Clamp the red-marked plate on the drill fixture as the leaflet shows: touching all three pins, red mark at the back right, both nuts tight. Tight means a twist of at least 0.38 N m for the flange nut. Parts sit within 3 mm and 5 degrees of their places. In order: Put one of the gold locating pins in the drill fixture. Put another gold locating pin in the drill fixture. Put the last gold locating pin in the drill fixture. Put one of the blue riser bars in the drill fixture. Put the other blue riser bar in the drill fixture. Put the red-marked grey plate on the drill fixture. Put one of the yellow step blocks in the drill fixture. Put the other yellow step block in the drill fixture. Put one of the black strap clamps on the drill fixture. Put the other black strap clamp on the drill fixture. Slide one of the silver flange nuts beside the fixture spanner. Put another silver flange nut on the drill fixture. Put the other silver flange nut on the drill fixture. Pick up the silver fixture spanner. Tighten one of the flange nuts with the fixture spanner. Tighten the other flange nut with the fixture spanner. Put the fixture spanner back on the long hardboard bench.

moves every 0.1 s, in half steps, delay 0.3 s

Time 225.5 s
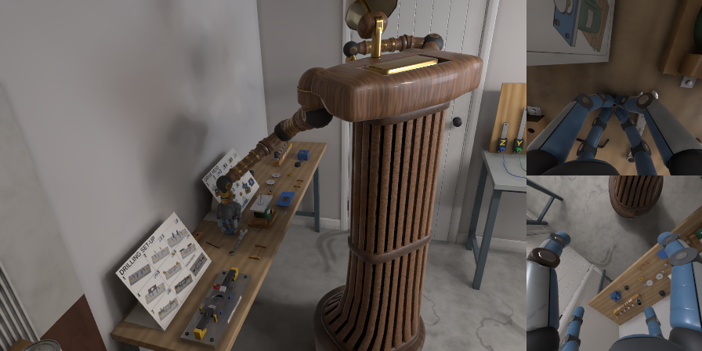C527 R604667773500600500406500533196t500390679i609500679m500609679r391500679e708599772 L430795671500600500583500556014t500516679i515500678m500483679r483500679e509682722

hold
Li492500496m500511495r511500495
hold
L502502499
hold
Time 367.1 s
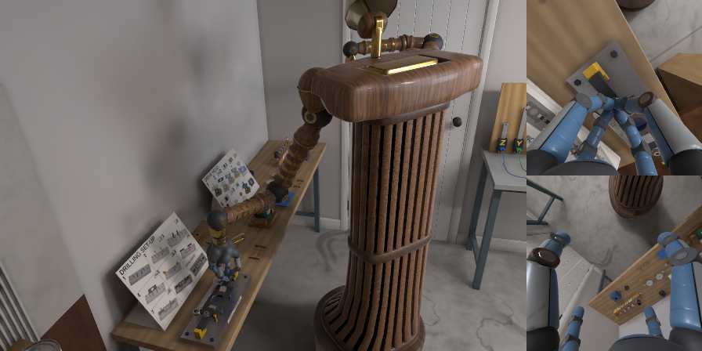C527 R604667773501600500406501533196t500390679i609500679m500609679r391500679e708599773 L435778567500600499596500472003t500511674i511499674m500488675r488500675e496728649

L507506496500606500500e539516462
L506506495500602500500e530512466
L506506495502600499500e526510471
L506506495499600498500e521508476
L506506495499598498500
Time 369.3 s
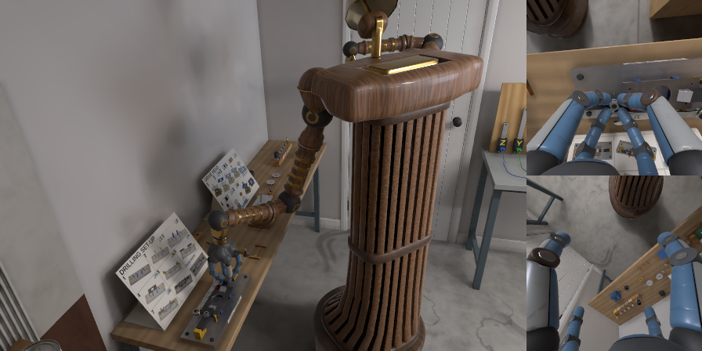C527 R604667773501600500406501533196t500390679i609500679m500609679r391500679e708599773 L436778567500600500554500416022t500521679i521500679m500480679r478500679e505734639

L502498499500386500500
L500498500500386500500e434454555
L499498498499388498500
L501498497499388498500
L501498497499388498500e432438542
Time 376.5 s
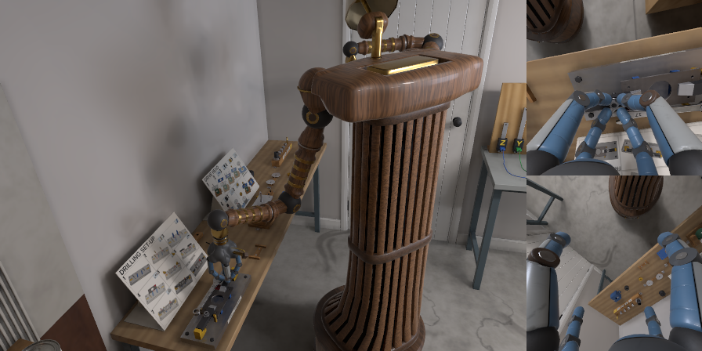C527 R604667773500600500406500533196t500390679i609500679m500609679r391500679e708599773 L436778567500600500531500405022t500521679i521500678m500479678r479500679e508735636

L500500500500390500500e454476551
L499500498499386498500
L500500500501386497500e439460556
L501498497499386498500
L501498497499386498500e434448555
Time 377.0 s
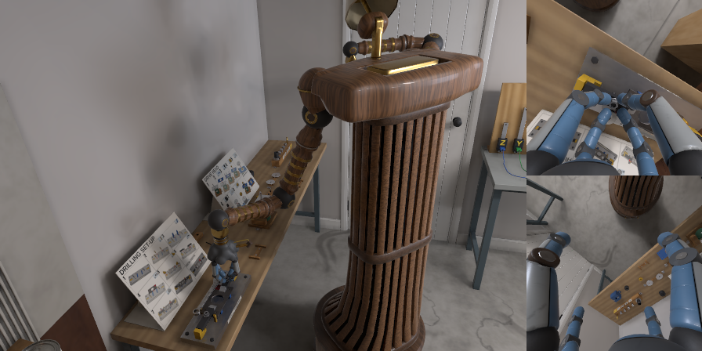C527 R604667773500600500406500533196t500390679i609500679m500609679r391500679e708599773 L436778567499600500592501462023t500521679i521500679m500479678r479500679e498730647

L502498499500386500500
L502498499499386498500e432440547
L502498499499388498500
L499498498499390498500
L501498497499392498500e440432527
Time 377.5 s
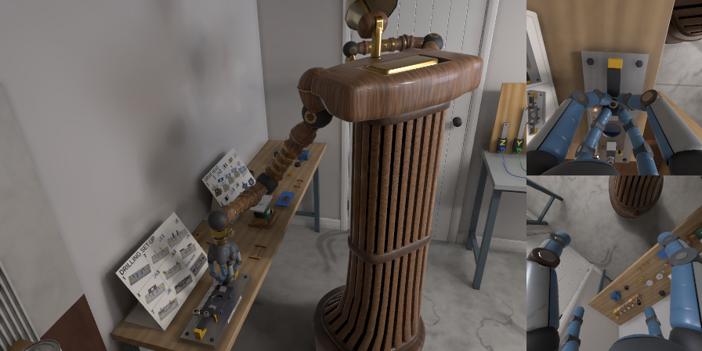C527 R604667773500600500406500533196t500390679i609500679m500609679r391500679e708599773 L436778567499600501582500557023t500521679i521500679m500479678r478500679e483719658

L501498497499392498500
L502498499499392498500
L502498499499394498500
L500498500497396499500e453434509
L501498497497396499500
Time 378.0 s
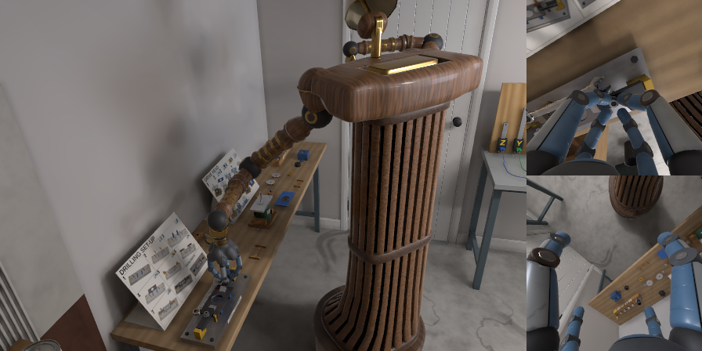C527 R604667773500600500406500533196t500390679i609500679m500609679r391500679e708599773 L436778567500600501489499599023t500521679i521500679m500479678r478500679e465701665

L502496499500396500500
L502496499500396500500
L502498499499398498500e465440493
L502498499499398498500
L500498500500400500500
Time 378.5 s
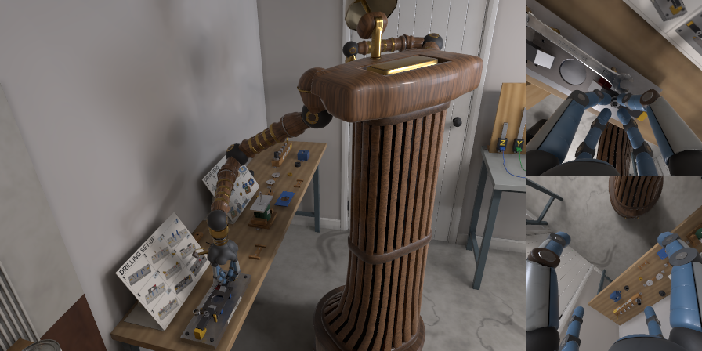C527 R604667773500600500406500533196t500390679i609500679m500609679r391500679e708599773 L436778567500600500409500542023t500521679i521500679m500479678r478500679e452683666

L502498499500402500500e473446487
L503498501499402498500
L502498499499408498500
L502498499500444500500
L502496499500482500500
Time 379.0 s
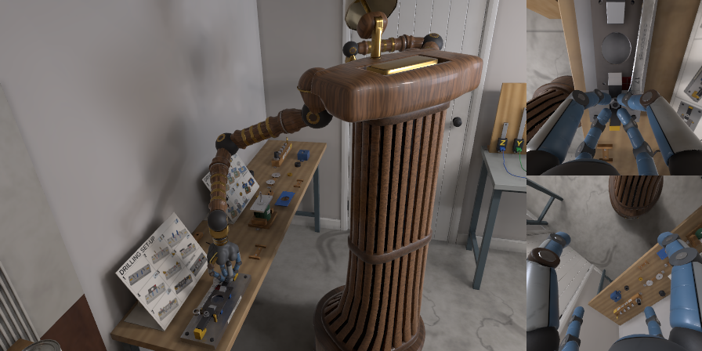C527 R604667773501600500406501533196t500390679i609500679m500609679r391500679e708599773 L436778567500600500420500440023t500521679i521500679m500479678r478500679e441665660

hold
hold
L504500498t500497500i498500500m500502500r503500500
L504502498t500495500i496500500m500504500r505500500
Li496500500r505500500
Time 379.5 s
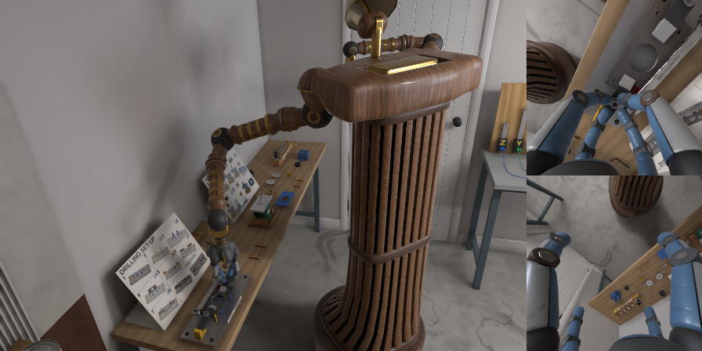C527 R604667773501600500406501533196t500390679i609500679m500609679r391500679e708599773 L436778567500600500446500416023t500521679i521500679m500479678r478500679e440661659

L502500499500508500500t500499500i499500500m500501500r501500500
L504502498500542500500t500497497i495500497m500504497r506500496e508516512
L504506498500580500500t500497497m500505497r506500496
L504506500500598500500t500496498i495500497m500505497r507500496
L504504500500602500500t500498499r506498497e530554523
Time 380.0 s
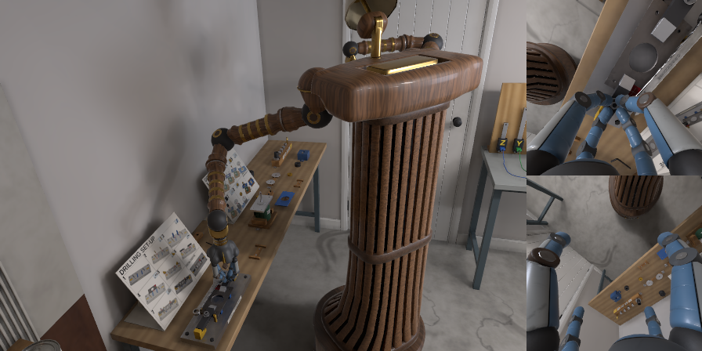C527 R604667773501600500406501533196t500390679i609500679m500609679r391500679e708599773 L436778567500600500444500417015t500517679i518500679m500482679r482500679e440662659

L506504499501602502500m500502499
L506504499501602502500
L505504497500604500500r505498498
L506504499500606500500e541560510
L506504499500606500500t500497499i499500499r504499498
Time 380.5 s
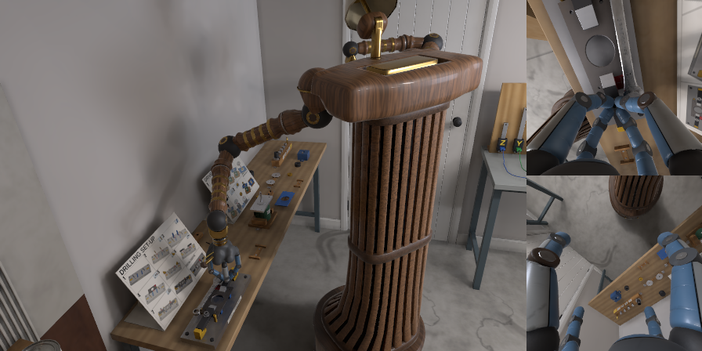C527 R604667773501600500406501533196t500390679i609500679m500609679r391500679e708599773 L436779567500600500400500492010t500515677i514500676m500485676r483501678e447675664

L506504499502604499500
L505504497502604499500
L505504497500608500500i497499499r502500499e550564497
L505504497500610500500
L505504497502610499500
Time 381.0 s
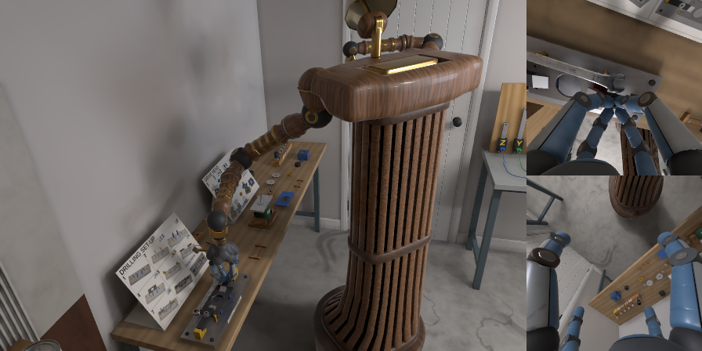C527 R604667773501600500406501533196t500390679i609500679m500609679r391500679e708599773 L435779567500600500448500586010t500515678i515501676m500486676r485500677e461696666

L507504496503610501500i498501499m501501500r501501500
L505506497503612501500r503500499e565564473
L504506498500614500500i498503499m502501500
L504506498500616500500i497505499
L505506497502616499500e568558453
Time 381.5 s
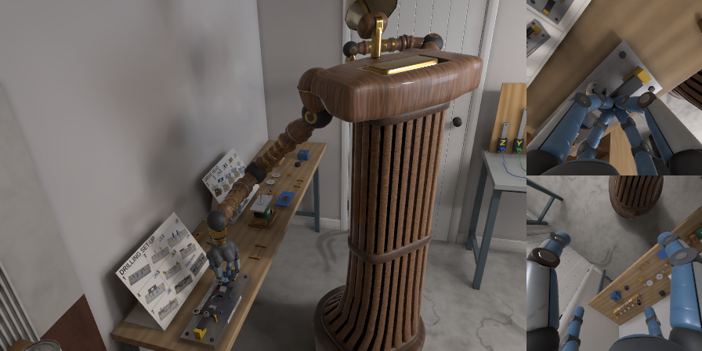C527 R604667773501600500406501533196t500390679i609500679m500609679r391500679e708599773 L436778567500600499550500587008t500514677i515498676m499486676r486500676e477714662

L504508495502616499500m500502499r502499499
L503508496503616501500i499500500r502500499e566546445
L505508497502616499500t500498499i497500499m501503499r503500499e564538445
L505508497502616499500t500497499i496501499m501504499r504500498e560534446
L504508498502612499500t500497498i495501497m502505497r505499497e552528448
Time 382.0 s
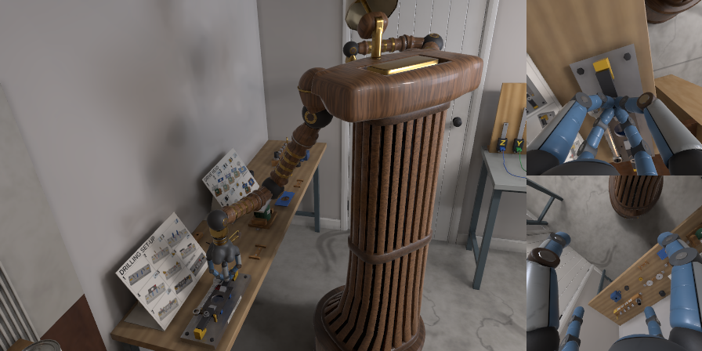C527 R604667773500600500406500533196t500390679i609500679m500609679r391500679e708599773 L436778567500600499600500493007t500513677i513500675m499486676r488500676e496729649

L504508498502608499500t500496498i495501497m503507496r506499497e545522456
L505508497503606501500t500496498i494501497m504508496e537516463
L505508497503602501500t500495497i493501496m504509495r508499495e532512470
L505508497500600500500t500494497i492501495m503509495r510498494e527510475
L505508497500602500500t500494496i491502494m502510494r511498493e524508476
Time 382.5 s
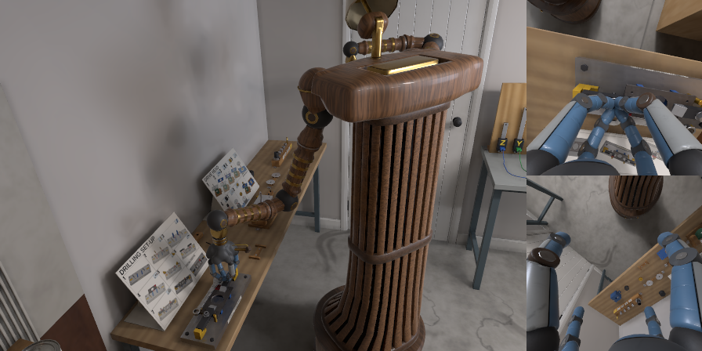C527 R604667773500600500406500533196t500390679i609500679m500609679r391500679e708599773 L435778567500600500541500409006t500512676i512499675m496486676r488501676e508735636

L505508497500598500500t500493496i490502494m502510494r513497493e519506481
L505508497499566498500r512497493e514504488
L505508497499526498500t500493496i489502493m503512493r513498492
hold
hold
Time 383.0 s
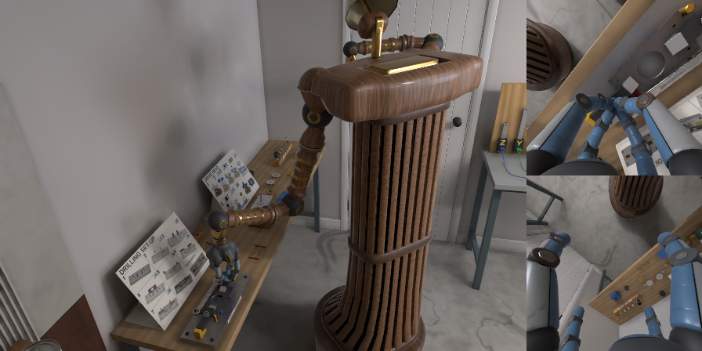C527 R604667773500600500406500533196t500390679i609500679m500609679r391500679e708599773 L436778567499600500452499412004t500511675i511498675m497488675r488502675e513737631

L504506495t500494496i491502494m503511493r512499493
L504502495502496499500t500500499i497502498m503504497r505499497
L504498495502488499500t500507502i506502502m503495502r496499501
L504496495502472499500t500510504i510501505m502491504r491499504
L503496496500440500500r492499503
L500496500500412500500i506500503r493499503
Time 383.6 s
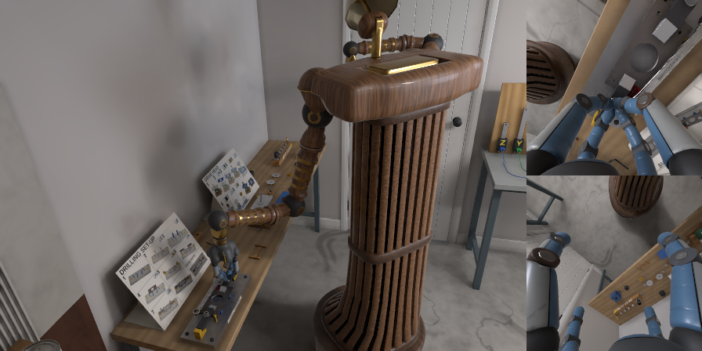C527 R604667773500600500406500533196t500390679i609500679m500609679r391500679e708599773 L436778567499600500448500415003t500511675i511499674m498488675r488501675e513737631

L502498499499402498500r497500501
L502500499499400498500r499500500e474490529
L500500500500398500500
L500500500500396500500
L501498497500396500500e459482544
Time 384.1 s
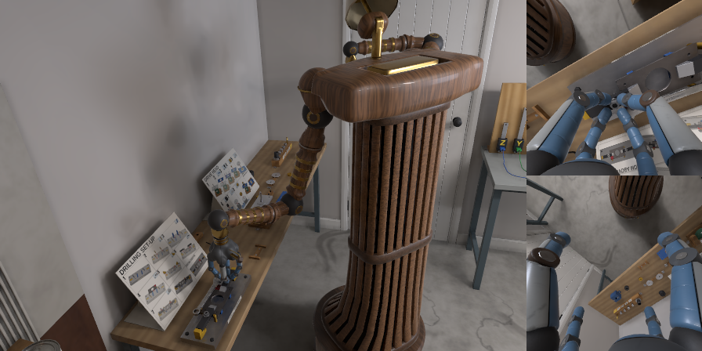C527 R604667773500600500406500533196t500390679i609500679m500609679r391500679e708599773 L436778567500600500517500402022t500521679i521500679m500479679r478500679e509736635

L501498497500398500500
L500500500500432500500
L502500499499476498500
L502498499
hold
